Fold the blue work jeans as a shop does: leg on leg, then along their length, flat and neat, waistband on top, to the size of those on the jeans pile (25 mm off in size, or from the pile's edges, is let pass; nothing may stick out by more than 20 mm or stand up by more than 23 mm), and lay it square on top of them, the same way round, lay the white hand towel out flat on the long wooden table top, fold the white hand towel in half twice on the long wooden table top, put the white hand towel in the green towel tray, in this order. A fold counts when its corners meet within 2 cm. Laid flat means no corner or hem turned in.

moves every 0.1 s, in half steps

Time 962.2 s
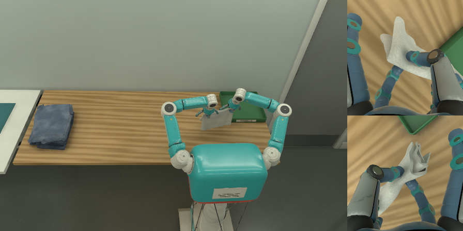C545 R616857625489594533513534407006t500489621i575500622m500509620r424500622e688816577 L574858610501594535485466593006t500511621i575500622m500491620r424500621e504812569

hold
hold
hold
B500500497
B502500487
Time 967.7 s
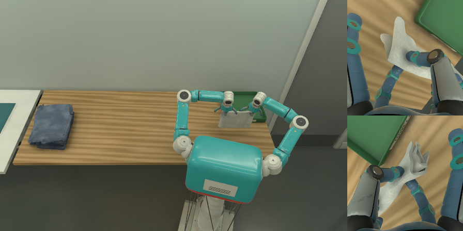C545 R653857619500594534483534407006t500489621i575500622m500509620r425500622e706816551 L608858617512594533514466593006t500511621i575500622m500491620r424500621e529812600

hold
hold
hold
hold
R504494502502500500500 L502496502502500500500
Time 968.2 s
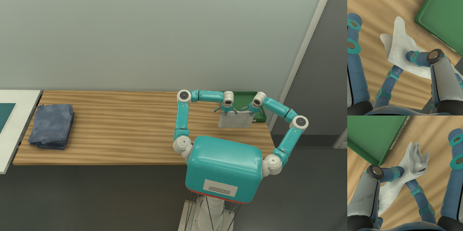C545 R653857619500594534483534408006t500489621i575500622m500509620r425500622e706816551 L608858617512594533514466593006t500511621i575500622m500491620r424500621e529812600

R509492507 L507494507
R514490517504500498500 L514490515504500500500
R516488522508500497500 L518488522508500499500
R521486530510500497500 L521486530510500499500
R524486536510502497500 L524484536510500499500
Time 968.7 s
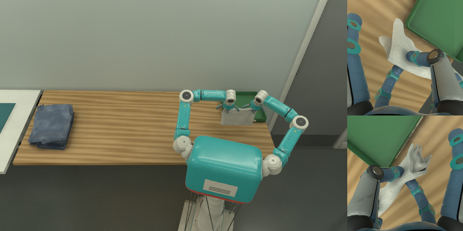C545 R658855625502592540483539410006t500489621i575500622m500509620r425500622e706816551 L612856623513592538514460591006t500511621i575500622m500491620r424500621e533812599

R524486538510502497500 L524486538510500499500
R524488538512500497500 L524488540512500499500m500513493
R524488538512500497500 L524488540512500499500
R522490540512500497500 L524488540512500499500t500490495
R520492540512502497500 L520492540512500499500
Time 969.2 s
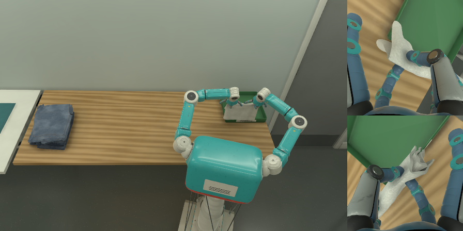C545 R664852636504587548484548414006t500489621i575500622m500509620r425500622e705817552 L619854635513587547513452586006t500511622i575500622m500492620r424500622e540812598

R520494540512502497500 L520494540512500499500
R520496542512500497500 L518494542512500499500t500489494
R518498542512500497500 L518496542512500499500m500513492
R518498542512500497500 L518500542512500499500
R519498544512500497500 L519500544512500499500
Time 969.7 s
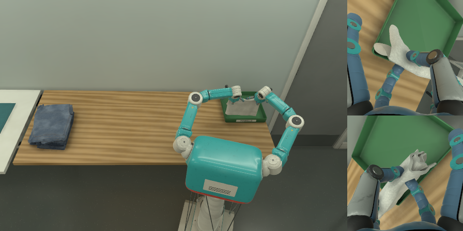C545 R670852648507582557485557419006t500489622i575500622m500508620r425500622e702820555 L625853647514582556513443581006t500511622i575500622m500492620r424500622e547815598

R519500546514502497500 L519500546512500499500
R519502546514502495500 L517502548514500499500
R517502548512500495500 L517504546514500499500
R515502549512500497500 L515504547512498499500
R515504547514500497500 L513504547512498499500
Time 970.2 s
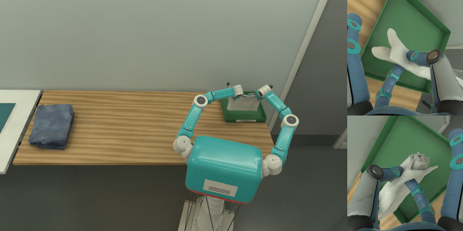C545 R674854661510576564487565425006t500489622i575500622m500508620r425500622e697823560 L629855659515576564512435575006t500511622i575500622m500492620r424500622e556819596

R513504545514500497500 L513506545514500499500
R509506543512502497500 L509506543514500499500
R506506542512502497500 L504506542512500499500
R504510540514500497500t500511494 L502510540512500499500
R502512538514500497500 L502512536514500497500
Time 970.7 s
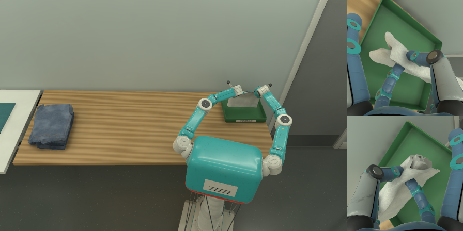C545 R677856673512568572488573433006t500489622i575500622m500508619r425500622e689828565 L632857672516568571511427567006t500511622i575500622m500492620r424500622e563825594

R500516536514500497500 L500516534516500496500
R498522534514500497500 L498522534514500499500
R499528530514500497500 L499528532512500499500
R501528528514500499500 L499528530512500499500
R501522524512500499500 L499524524512498497500m500512493
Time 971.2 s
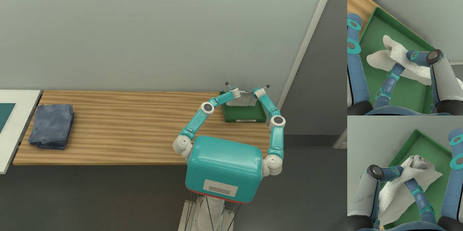C545 R677864683514558580490581443006t500488622i575500622m500508619r425500622e682835568 L632865682517558580509419557006t500512622i575500622m500492619r424500621e567833593

R498518518510500499500 L498518518510498497500
R499510512 L497512510506500499500
R501508506504500498500 L499506506504500500500
R498502502 L498502502
L500498498502500500500
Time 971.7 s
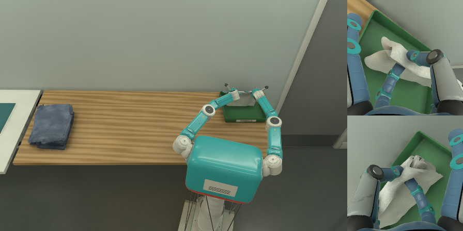C545 R677867686515555582491584446006t500488622i575500622m500508619r425500622e678839570 L632868685517555582508416554006t500512622i575500622m500492619r424500622e569837592

L498496498
hold
hold
hold
hold
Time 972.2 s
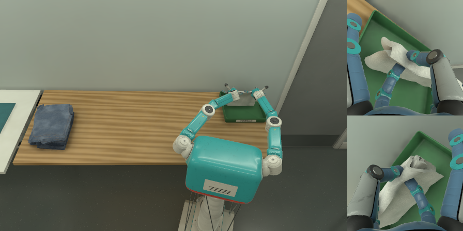C545 R677867686514555582491584446006t500488622i575500622m500508619r425500622e678839570 L632868685517554582508416554006t500512622i575500622m500492619r424500621e569837593

hold
hold
hold
hold
hold
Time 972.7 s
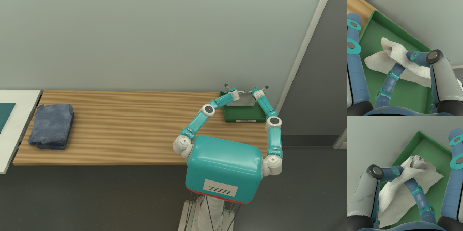C545 R677867686514555582491584446006t500488622i575500622m500508619r425500622e678839570 L632868685517554582508416554006t500512622i575500622m500492619r424500621e569837593

hold
hold
R502500498 L500498498
R502502500 L500502500
R502508502 L500508502
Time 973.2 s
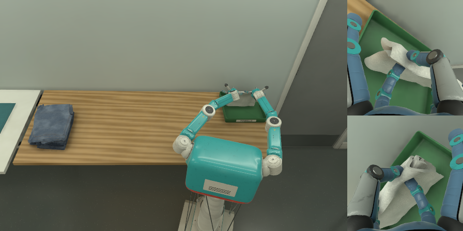C545 R677868687514555582491584446006t500488622i575500622m500508619r424500622e677839570 L632869685517554582508416554006t500512622i575500622m500492619r424500621e569837592

R500512504 L498512504
R501514506 L500512504
R503512506502500500500 L500508502500500500500
R502508502 L500504500
hold
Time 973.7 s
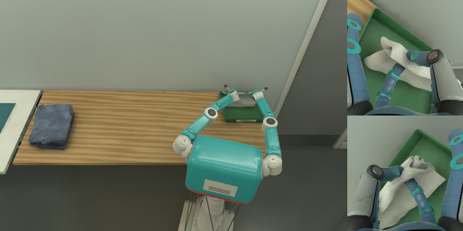C545 R677872688514554583491584446006t500488622i575500622m500508619r424500622e672842571 L632872686517555582508416554006t500512622i575500622m500492619r424500622e574841589

hold
R500496498
hold
hold
hold
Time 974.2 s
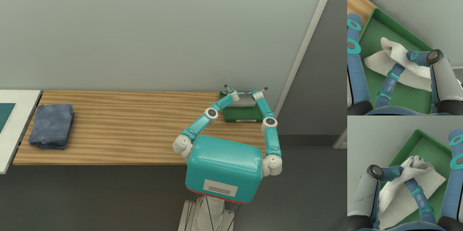C545 R677872688514554583491584446006t500488622i575500622m500508619r424500622e672842571 L632872686517554582508416554006t500512622i575500622m500492619r424500622e574841589

hold
hold
hold
hold
hold
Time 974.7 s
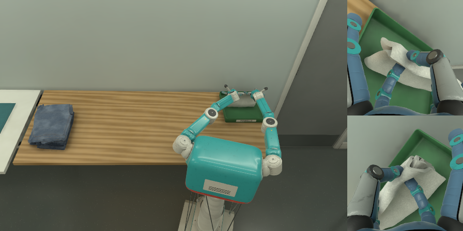C545 R677872688514554583491584446006t500488622i575500622m500508619r424500622e672842571 L632872686517554582508416554006t500512622i575500622m500492619r424500622e574841589

hold
hold
hold
hold
hold
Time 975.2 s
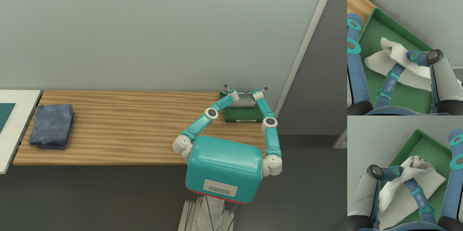C545 R677872688514554583491584446006t500488622i575500622m500508619r424500622e672842571 L632872686517554582508416554006t500512622i575500622m500492619r424500622e574841589

hold
hold
hold
hold
hold
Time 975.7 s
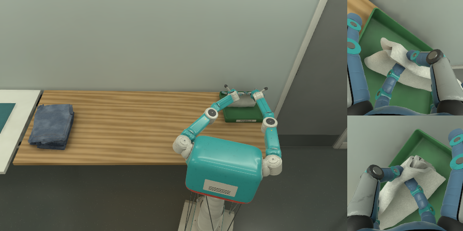C545 R677872688514554583491584446006t500488622i575500622m500508619r424500622e672842571 L632872686517554582508416554006t500512622i575500622m500492619r424500622e574841589

R500492498502502500500 L500492498502500500500
R502488498504502500500 L500488500504500500500
R502482500508500499500 L498484502508500499500
R502480502512500497500 L498484502512500499500
R501484506514500497500 L499486506516500496500
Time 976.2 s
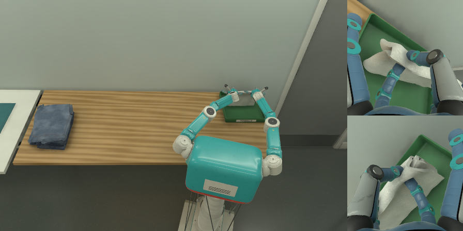C545 R678869689515550585491587451006t500488622i575500622m500508619r424500621e675841571 L632870687518550585507413550006t500512622i575500622m500492619r424500621e571840591

R499488508516500498500 L499488510518500496500
R499494510518500498500m500488494 L499494512518500496500
R499498512520500496500 L497496512518500496500
R499500514518500496500 L497500512516498498500
R499500512514500497500 L497500512514498499500
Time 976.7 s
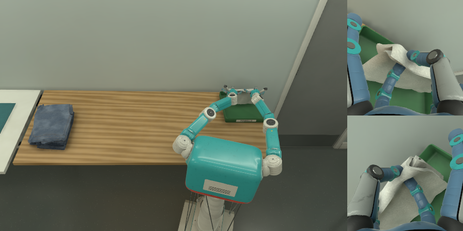C545 R677868693516534592494594466006t500488623i575500622m500507619r424500622e674844571 L632869691518535592504406535005t500512622i575500622m500493619r424500622e571842592

R501498508510500497500 L499498508510500499500
R498496504506500499500 L496496504508500497500
R500496502
L498498500
hold
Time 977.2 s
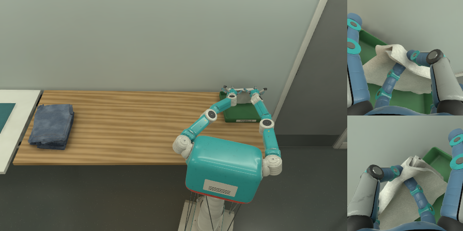C545 R677868694517531594494595469006t500488623i575500622m500507619r424500622e669847572 L632870693519531593503405531005t500512622i575500622m500493619r424500622e573845590

hold
hold
hold
hold
hold
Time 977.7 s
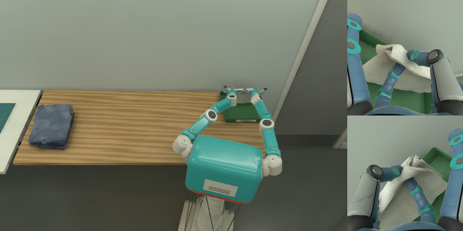C545 R677868694517531594494595469006t500488623i575500622m500507619r424500622e669847572 L632870693519531593503405531005t500512622i575500622m500493619r424500622e573846590

hold
hold
hold
hold
hold
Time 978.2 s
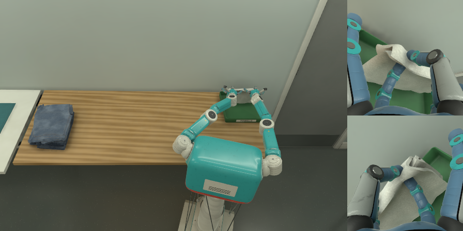C545 R677868694517531594494595469006t500488623i575500622m500507619r424500622e669847572 L632870693519531593503405531005t500512622i575500622m500493619r424500622e573846590

hold
hold
hold
hold
R500498496 L498498496498500502500
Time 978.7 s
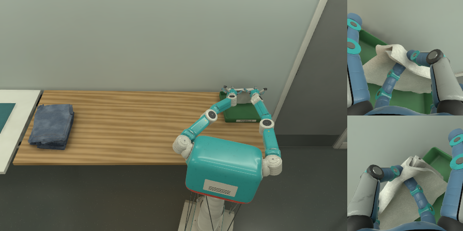C545 R677868694517531594494595469006t500488623i575500622m500507619r424500622e669847572 L632870693519531593503405531005t500512622i575500622m500493619r424500622e573846590

R500502496498500498500 L498500496
R499506494 L499504494496498500500
R499508490496502498500 L499508492494498501500
R501510488494502499500 L501510490494498503500
R499512486492500499500 L501510486492500505500
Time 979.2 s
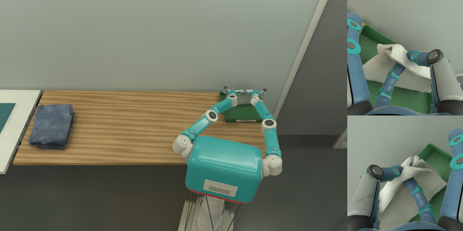C545 R677871693517534592495594466006t500488623i575500622m500507619r424500622e672846571 L632872691518535592505406535005t500512622i575500622m500493619r424500622e574846589

R498512484488500499500 L500510484490500503500
R500508482486500501500 L500506484488500501500
R500504482486500501500 L500506482486500501500
R502504480486500501500m500488493 L500504480486500503500
R500504478486500501500 L500504478484500504500
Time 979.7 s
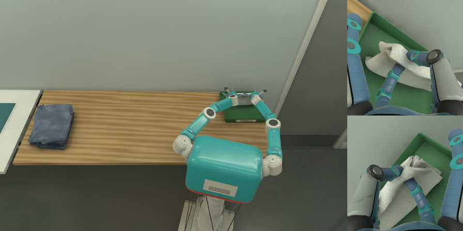C545 R677874688517547587493588454006t500488622i575500622m500507619r425500622e678844570 L632876687516547587508412546006t500512622i575500622m500493619r424500622e570843592

R501504476486502501500 L501504476484500502500
R502504478486502503500t500512493 L500504478486500501500
R500504478484500504500 L500504478486500503500
R500506478484500502500 L500506478486500503500
R502506478484500502500 L502506478486500501500
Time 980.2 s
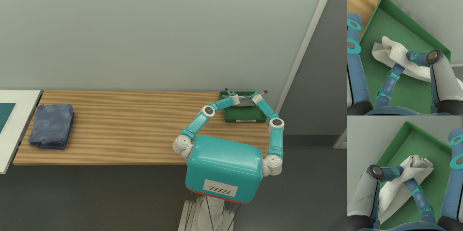C545 R677877682516559579491581442006t500488622i575500622m500507620r425500622e683841569 L633878681515558580510419558006t500511622i575500622m500492620r424500622e569840593

R500506480484500504500 L500508480486500501500
R500506480484500504500 L500508478486500503500m500513493
R502508480486500501500 L500508478486500503500
R500508480486500501500 L500508480488500501500
R500506484488500501500 L500506484490500501500m500513492
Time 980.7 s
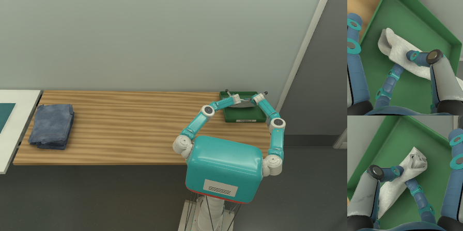C545 R677880677514569571489572431006t500488622i575500622m500508620r425500622e684841568 L633881676514568572511427567006t500511622i575500622m500492620r424500622e568839593

R499504486490500501500 L499506488492500501500t500488494
R501502488492500501500 L499502490494500501500
L499500492496500500500
R500498496498500500500 Lt500488493m500514491
hold
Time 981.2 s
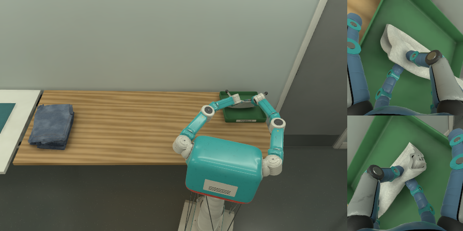C545 R677881675514573567489569428006t500489622i575500622m500508620r425500622e684840568 L633882674513571569511429570005t500511622i575500622m500492620r424500622e568840593

R500496498
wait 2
R500496500502500500500 L500496500
R498494504504500500500 L498494502502500500500
R499492508506500499500 L499494506506500499500
R499490512508500499500 L499492512508500499500
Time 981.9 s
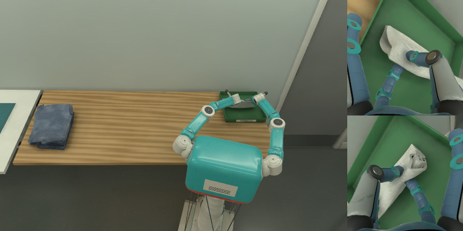C545 R677881677514571569489570430006t500488622i575500622m500508620r425500622e683841568 L633882675514569571511428569005t500511622i575500622m500492620r424500622e569840593

R500488516510500499500 L500490516508500499500
R500488518512500499500 L500488518510500499500
R498486520514500499500 L498488520512500497500
R498488520516500498500 L498488518514500497500m500514492
R498488520516500498500 L498486518514500499500
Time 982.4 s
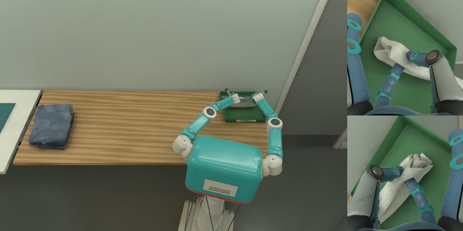C545 R677878682515563576490578438006t500488622i575500622m500508620r425500622e680842569 L633880681515562577510422561005t500511622i575500622m500492620r424500622e571842591

R498490518516500498500 L498488518514500499500
R499490514514500497500 L499490514514500499500
R499492510512500497500 L499490510510500499500
R499492508508500499500 L499492508508500499500
R498494504506500499500t500512493 L500494504
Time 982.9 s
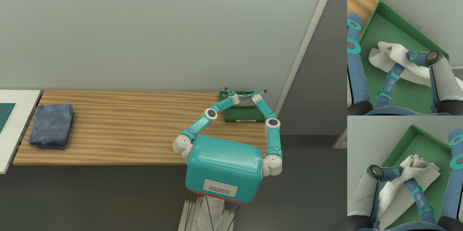C545 R677877687516554583491584447006t500488622i575500622m500507620r425500622e677844570 L633878685516554583509416553005t500511622i575500622m500492620r424500622e573844590

hold
L500496498
hold
R500494498
hold
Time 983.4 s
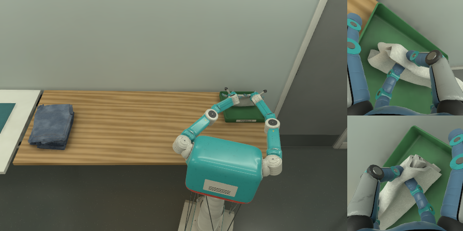C545 R677877687516553583491585448006t500488622i575500622m500507620r425500622e677844570 L633878685516553583509415553005t500511622i575500622m500492620r424500622e574844589

hold
hold
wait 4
R500498496
R499498494498500500500 L497498494
R501500492494500501500 L499500490498500500500
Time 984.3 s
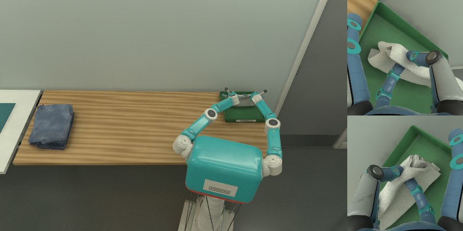C545 R677877687516553583491585447006t500488622i575500622m500507620r425500622e677844570 L633878685516553583509416553005t500511622i575500622m500492620r424500622e573844590

R499500490494500501500 L497500490496500500500
R501502486492500501500 L499502486494500501500
R502504484490500501500 L499502486494500499500
R498506484488500501500 L499504486492500501500
R500506484488500501500 L501506486490502501500
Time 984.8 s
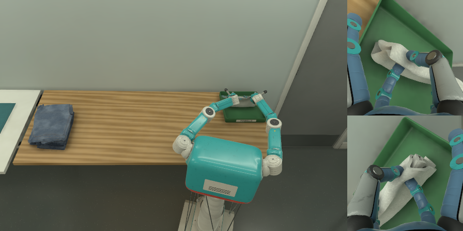C545 R677879684515560578490580440006t500488622i575500622m500507620r425500622e679843570 L633880682515558580509419557005t500511622i575500622m500492620r424500622e570842592

R501506486490500501500 L503506486490502501500
R501506488490500501500 L499508488492500501500
R499506490492500501500 L499508488494500501500
R501504492494502501500 L499504490494500501500
R501502492494502501500 L499502494
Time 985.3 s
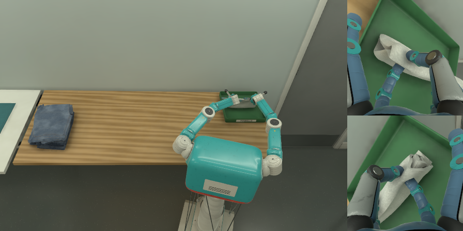C545 R677881681515567573489574434006t500488622i575500622m500508620r425500622e679843570 L633882679516564575510423563005t500511622i575500622m500492620r424500622e569842593

R499500494 L499500494496500502500
hold
L500496498500500500500
hold
hold
hold
